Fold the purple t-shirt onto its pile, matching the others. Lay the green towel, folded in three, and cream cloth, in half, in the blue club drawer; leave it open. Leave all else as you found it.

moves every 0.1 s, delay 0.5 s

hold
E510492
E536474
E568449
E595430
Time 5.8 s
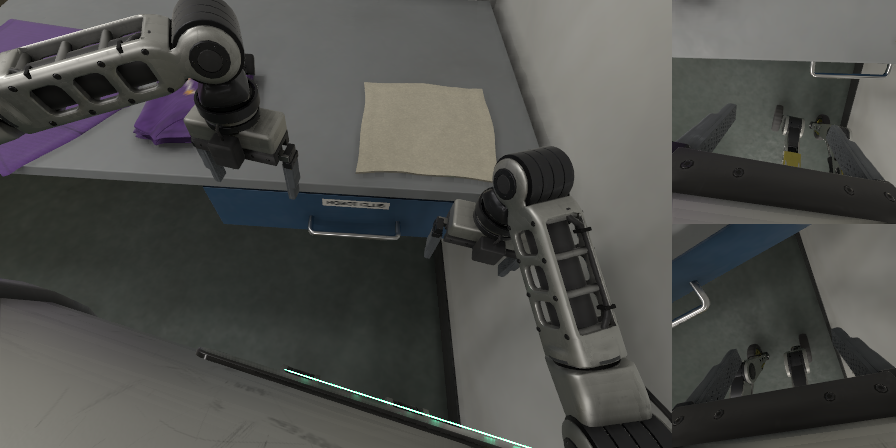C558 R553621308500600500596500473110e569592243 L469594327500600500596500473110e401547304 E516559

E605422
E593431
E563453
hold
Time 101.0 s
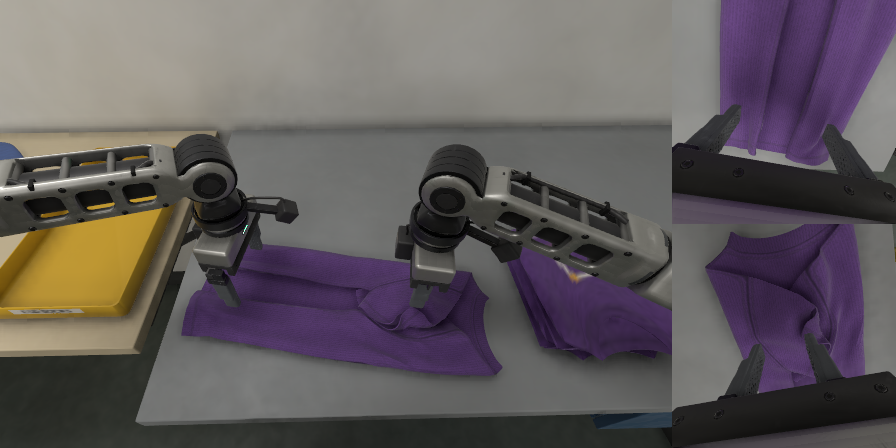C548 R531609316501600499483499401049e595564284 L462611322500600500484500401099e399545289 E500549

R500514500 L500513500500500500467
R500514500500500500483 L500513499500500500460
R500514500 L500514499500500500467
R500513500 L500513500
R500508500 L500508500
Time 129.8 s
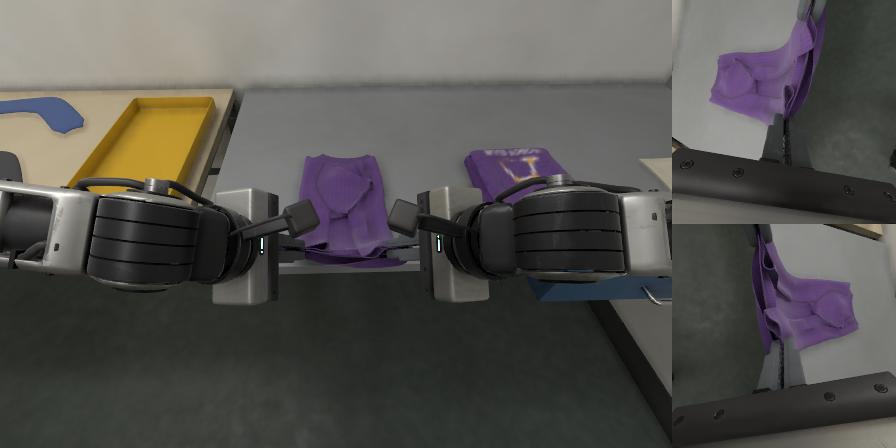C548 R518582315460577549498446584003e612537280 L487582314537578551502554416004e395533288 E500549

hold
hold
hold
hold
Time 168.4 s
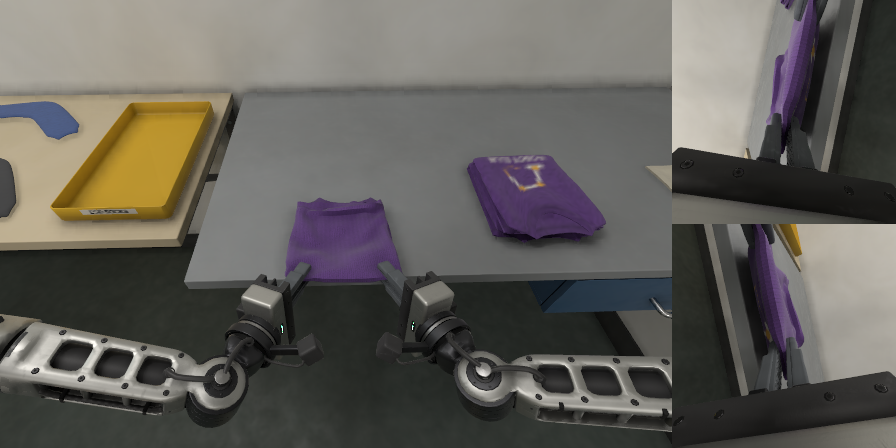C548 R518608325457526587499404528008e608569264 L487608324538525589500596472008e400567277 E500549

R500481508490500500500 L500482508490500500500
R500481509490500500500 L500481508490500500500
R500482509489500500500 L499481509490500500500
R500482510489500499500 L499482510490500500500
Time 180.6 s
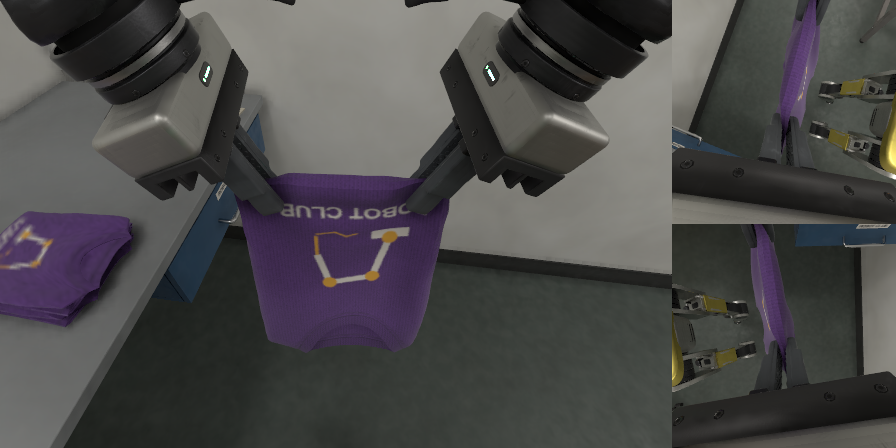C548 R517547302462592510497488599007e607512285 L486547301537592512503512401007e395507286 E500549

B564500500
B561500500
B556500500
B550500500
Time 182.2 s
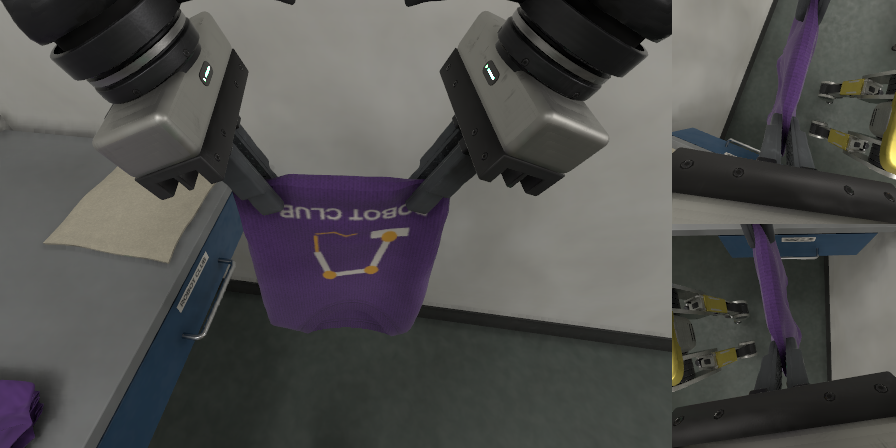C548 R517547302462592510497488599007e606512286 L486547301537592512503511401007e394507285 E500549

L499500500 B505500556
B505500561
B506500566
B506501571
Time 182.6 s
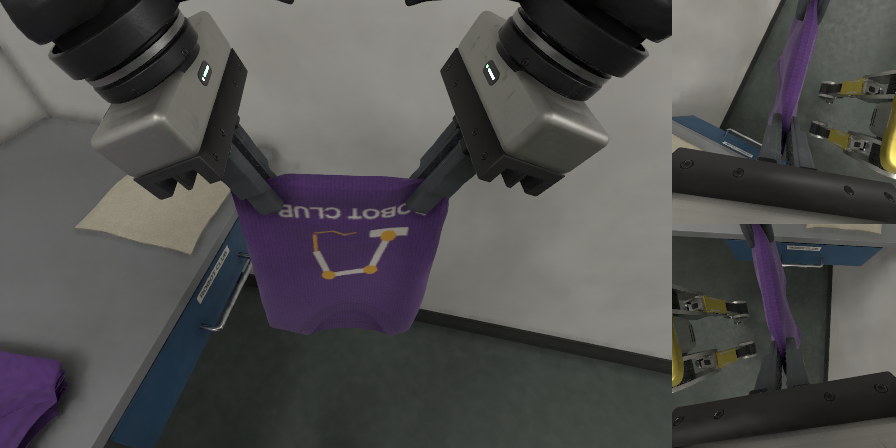C548 R517547302462592510498488599007e607512285 L486547301537592512503511401007e395507285 E500549

B506501575
B506501578
B507500580
L500500500500499500500 B507500582
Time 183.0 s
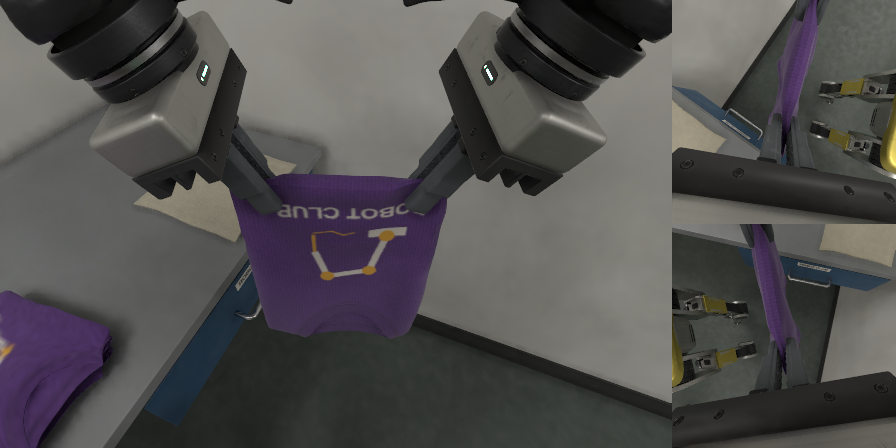C548 R517547302462592510497488599007e605512288 L486547301537592512503511401007e393507283 E500549

B507500583
B507501584
B508501584
B508501583
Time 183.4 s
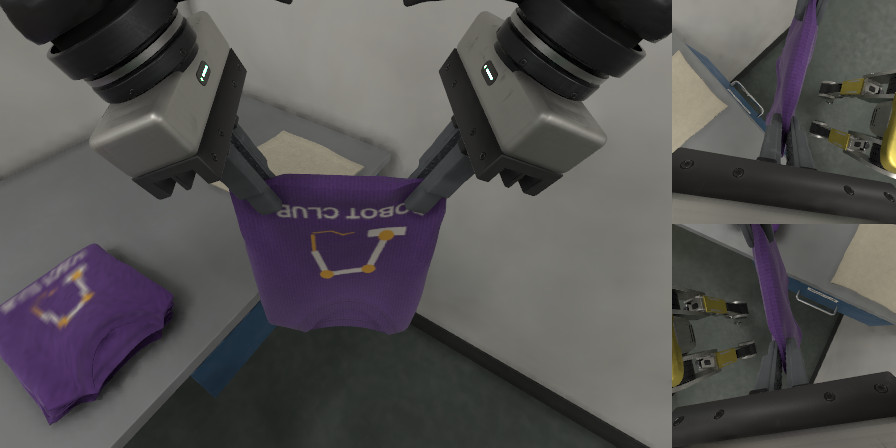C548 R517547302462592510498488599007e605512289 L486547301537592512503511401007e393507282 E500549

B507500582
B506500580
B506500577
B507501573
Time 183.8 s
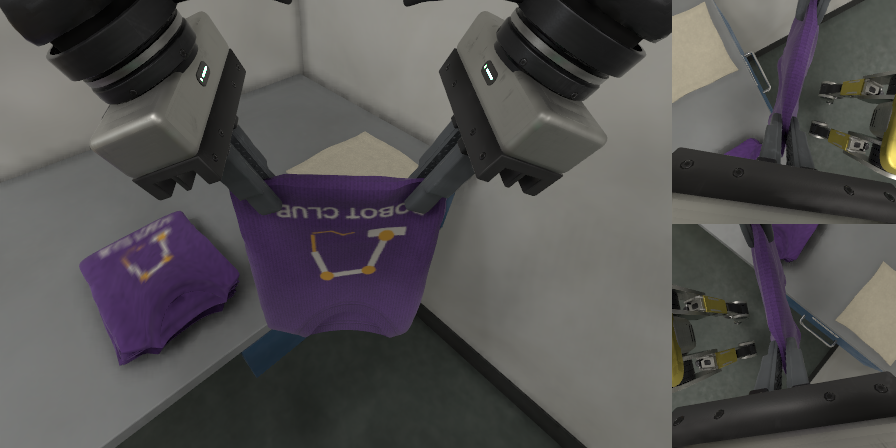C548 R517547302462592510498488599007e605512289 L486547301537592512503511401007e392507282 E500549

B506501570
B506500566
B505500560
B505500555
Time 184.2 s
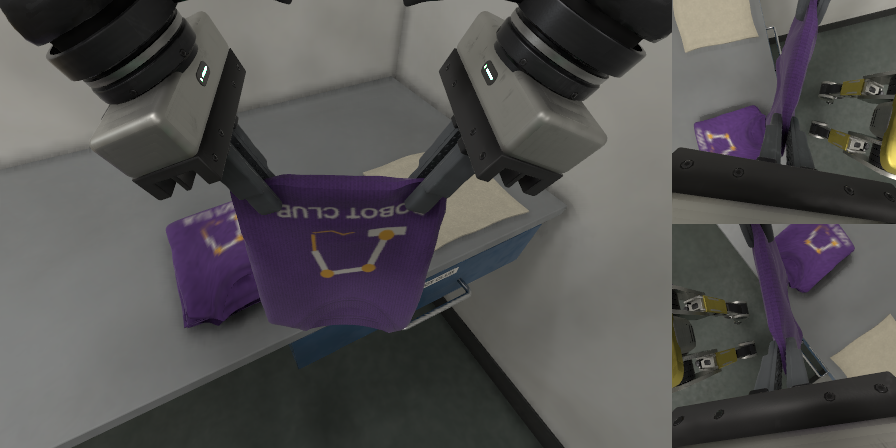C548 R517547302462592510498488599007e607512285 L486547301537592512503511401007e394507285 E500549

B504500549
B504500543
B503500536
B502500529
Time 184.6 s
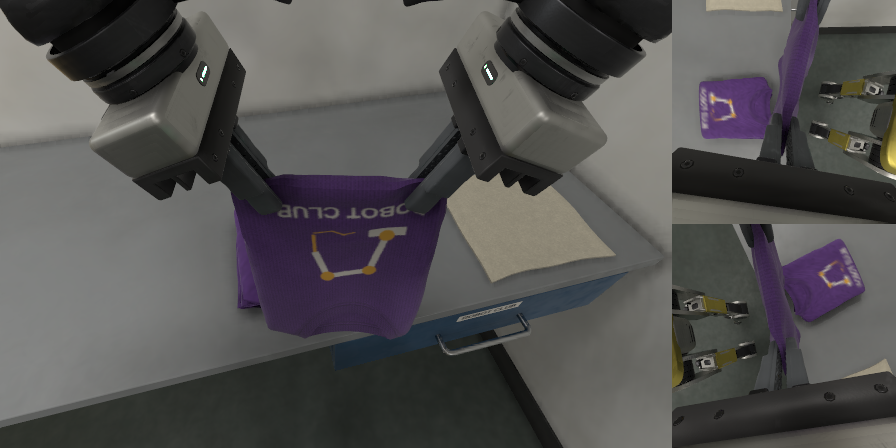C548 R517547302462592510498488599007e607512285 L486547301537592512503511401007e395507285 E500549

B502500522
B502500515
R501500500 L501500500 B501500508
hold
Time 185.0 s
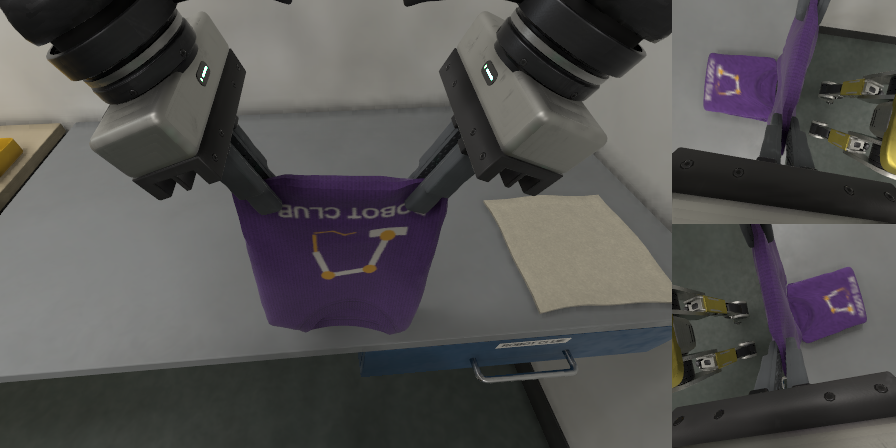C548 R517547302462592510498488599007e606512287 L486547301537592512503511401007e394507284 E500549

hold
hold
hold
hold
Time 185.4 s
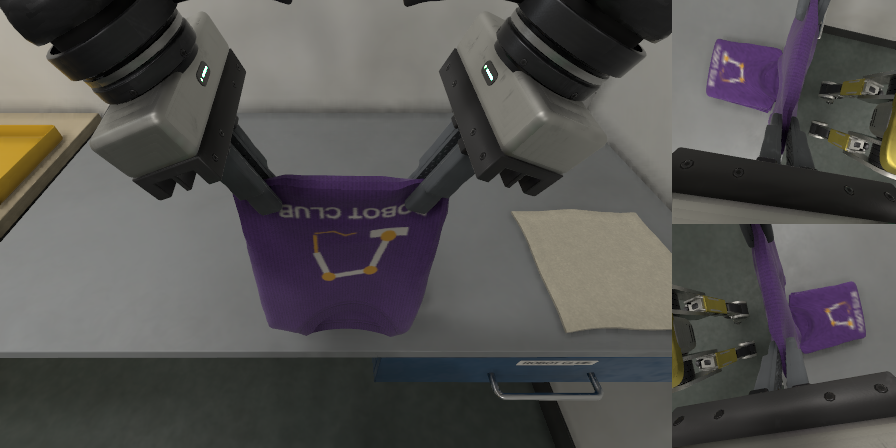C548 R517547302462592510498488599007e607512285 L486547301537592512503511401007e395507285 E500549

hold
hold
hold
hold
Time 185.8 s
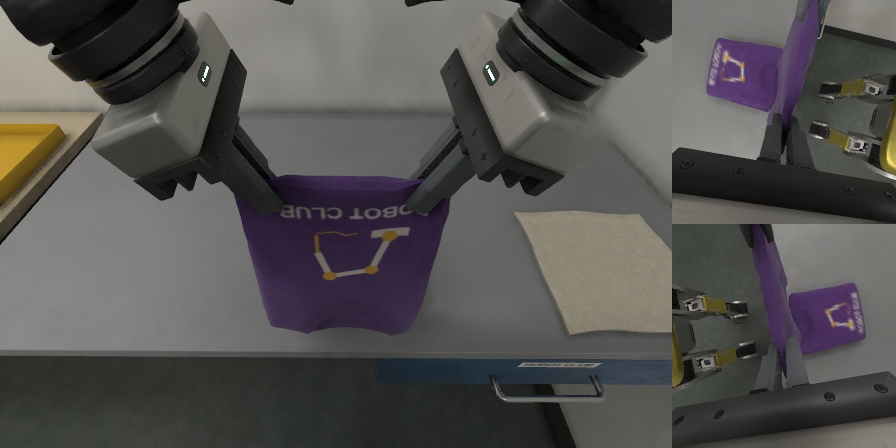C548 R517547302462592510498488599007e607512285 L486547301537592512503511401007e395507285 E500549

hold
hold
hold
hold
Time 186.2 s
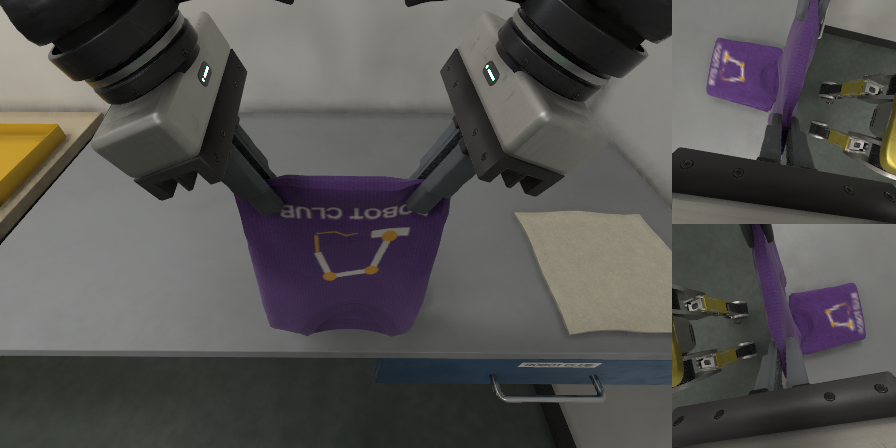C548 R517547302462592510498488599007e607512285 L486547301537592512503511401007e395507285 E500549

R506505497496500499500 L506505497496500500500
R512510494491500499500 L512510494491500501500
R515512493489499499500 L515512493489500502500
R515511493489499498500 L515511493490500501500
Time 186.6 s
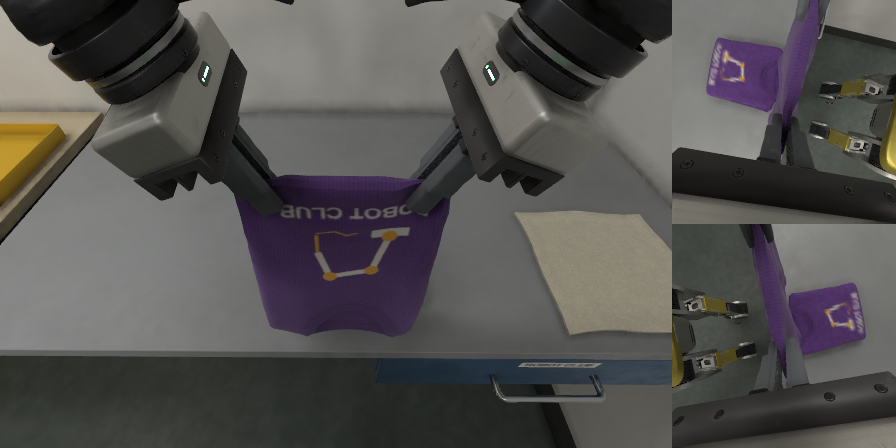C548 R517547302462592510498488599007e607512285 L486547301537592512503511401007e395507285 E500549

R514511492490500498500 L514511492490500501500
R513511493490500498500 L512512493490500501500
R509515496491500499500 L508516495491500501500
R503520498493500499500 L503520498493500500500
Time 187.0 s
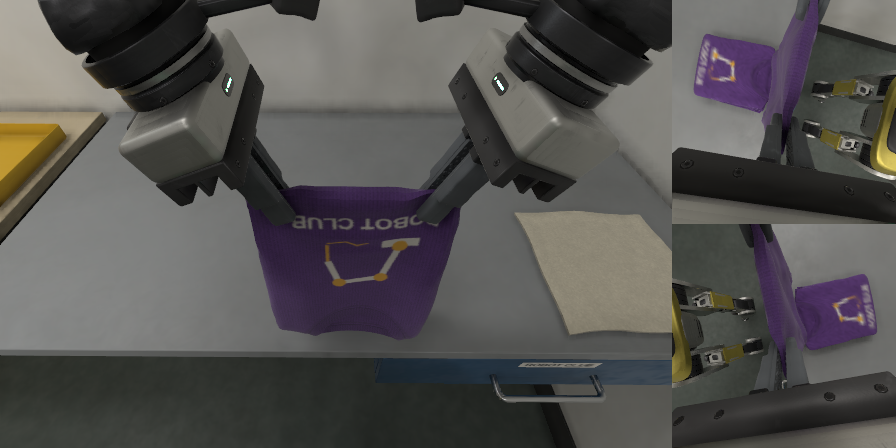C548 R520550300463593502498497600007e609514284 L489550299536593504503503400007e397508288 E500549

R499522500495500499500 L500521500495500499500
R499520501495500500500 L499520502496500499500
R500513508496500500500 L499512509496500500500
R500505516 L500504516e502502502
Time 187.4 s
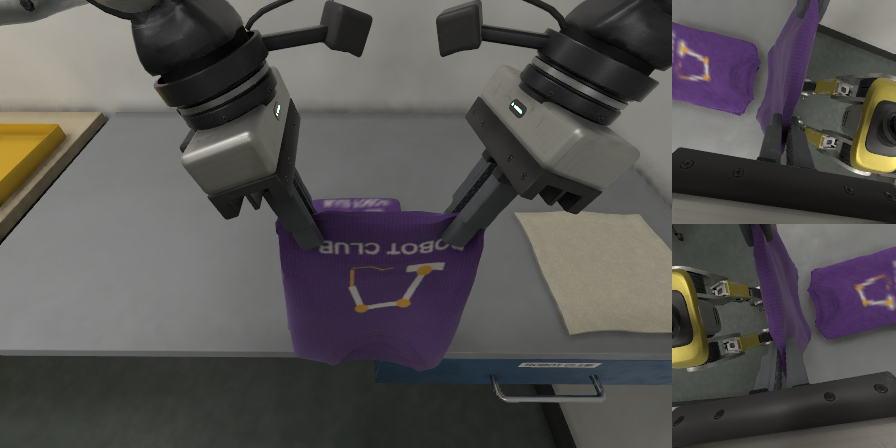C548 R526555297466593488497512599007e612518281 L495555296534593490503488401007e404510293 E500549

R500501520499500500500 L499501519498500500500e504499502
R500500519498500500500 L499500519
R500500519e493498507 L500500519499500500500
R499500520499500500500e492498508 L500500520498500500500
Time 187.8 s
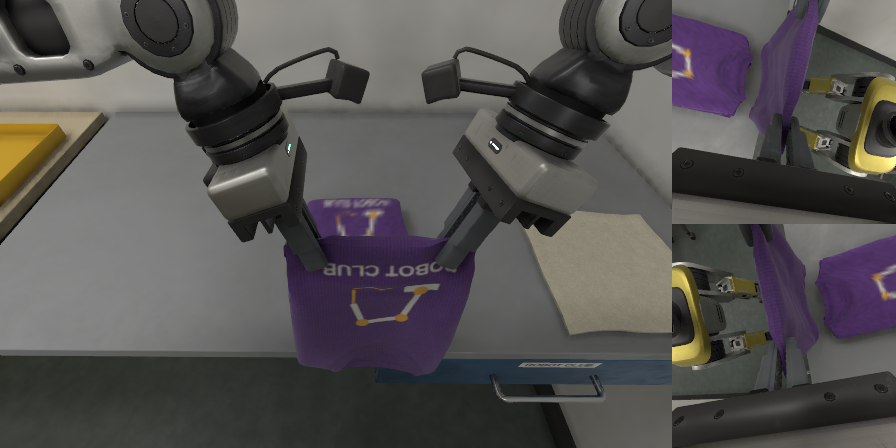C548 R526564297466592480498520598007e612522282 L495564297535592483503480402007e405516295 E500549

R499500520498500500500e492499508 L499501520
R500501519 L499502519499500500500
R500504519499500500500 L500504519499500500500
R500507519499500500500 L500506519499500500500
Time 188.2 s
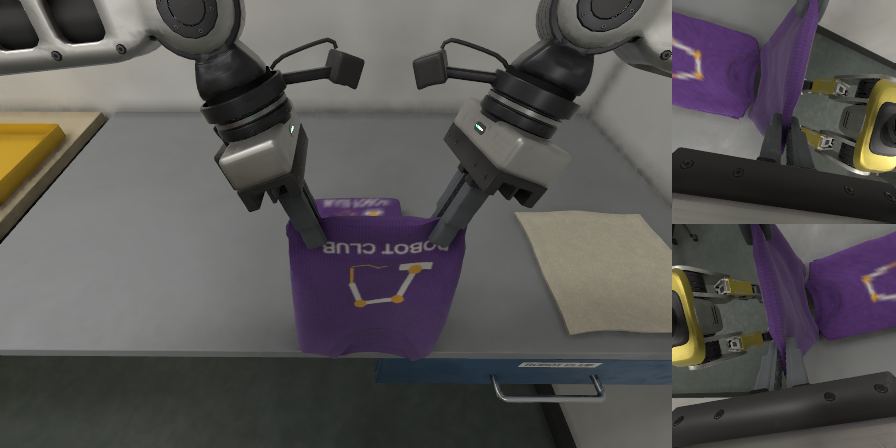C548 R526564306466591478498523597007e609523285 L495564305535592480503478403007e406517296 E500549

R500509518 L499508519499499500500
R499509518499500499500 L499509518499499500500
R499508518 L500509518499500500500
R500509519499500500500 L499509519
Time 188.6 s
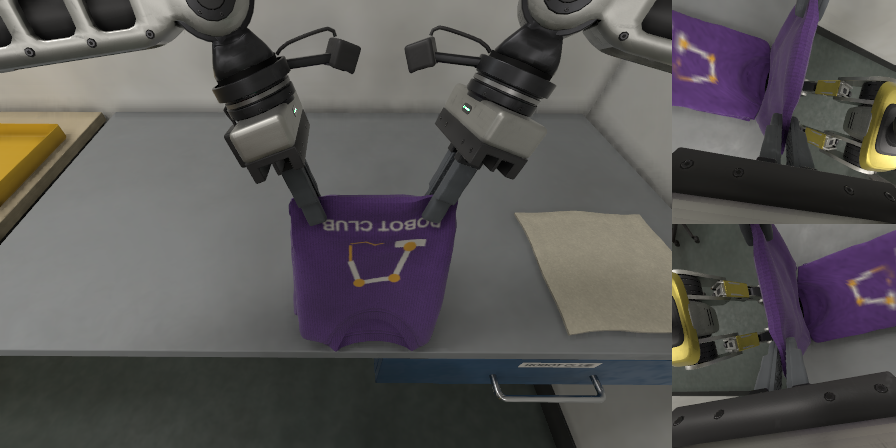C548 R526565314466591476498525597007e605523288 L495565313535591478502476403007e408518298 E500549

R500509519 L499508519499500500500
R500508517499500500500 L500507517
R500505510 L500505510
R500502504
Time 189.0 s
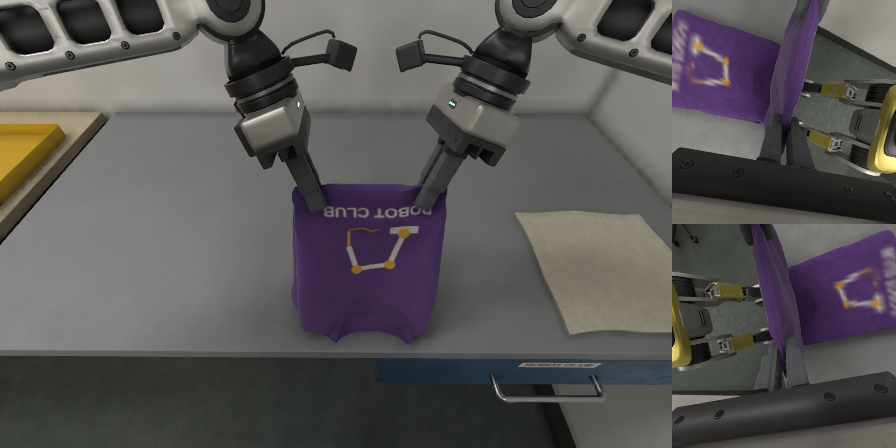C548 R525568322467591474498526596007e601525292 L494568321535591477503474404007e411521299 E500549

hold
hold
hold
hold
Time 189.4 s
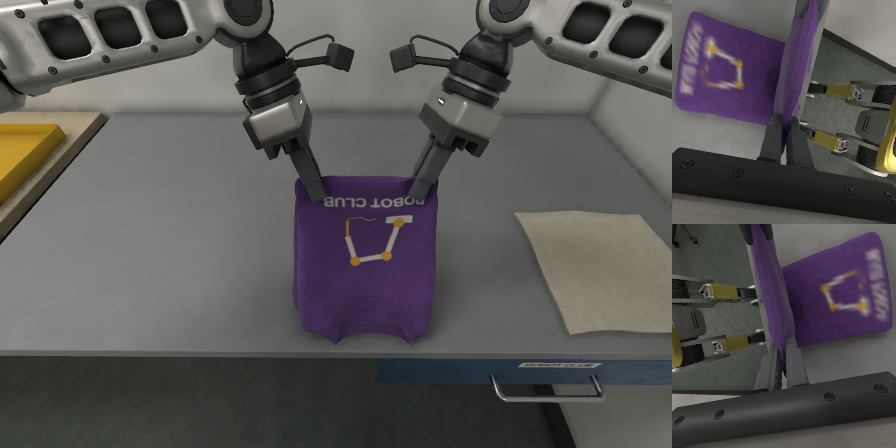C548 R525572330467590473498528596007e597527295 L494572329535590475503472404007e415524301 E500549

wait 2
R500504506 L500505507499500501500
R500509512500500499500 L500509513
R500512514 L500512515500501501500
R499512514500499499500e490501506 L499512514500501501500e509501504
R500511514 L499512514500500502500
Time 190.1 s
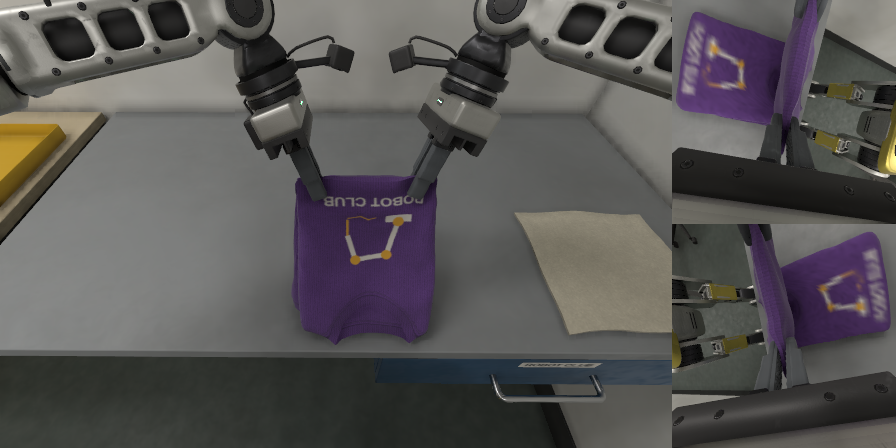C548 R525572330467590473498528596007e596527296 L494572329535590476503473404007e416524301 E500549

R500511515500500499500 L500511515
R500512515500500499500 L500511514500500501500
R499511514500500499500 L499511514500500501500
R499511514500500499500 L499511514500500501500
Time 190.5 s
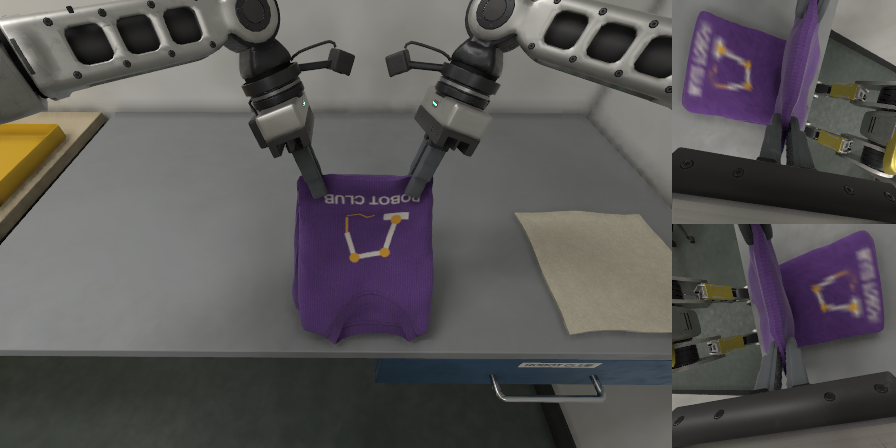C548 R525575334467591473498528596007e593528297 L494575334534591475502472404007e419525303 E500549

R500511514501500498500 L499512515500500501500
R500511514 L500512515500501501500
R500511514500499499500 L500511514500501502500
R500513513 L500513513501500501500
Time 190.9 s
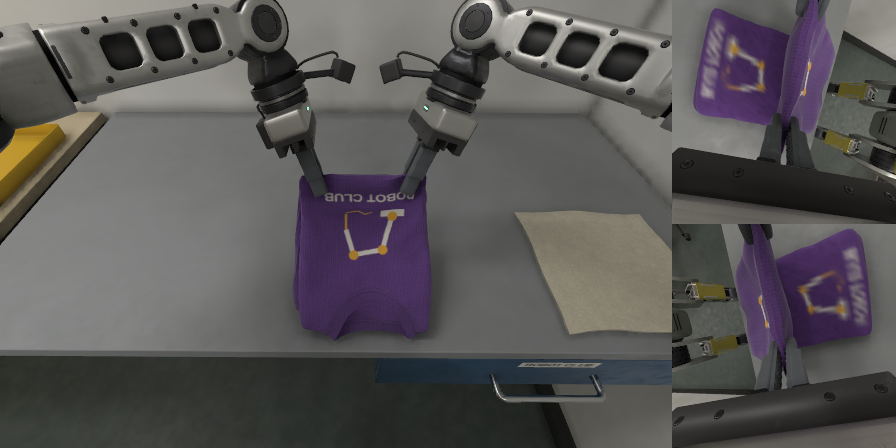C548 R525580341468591473497528596007e588530300 L494580340532591475503472404007e424527304 E500549

R500515513501500500500 L499515513
R500516513503500500500 L499515513502500500500
R500516512 L500515513
R500516512502500500500 L500516512502500500500
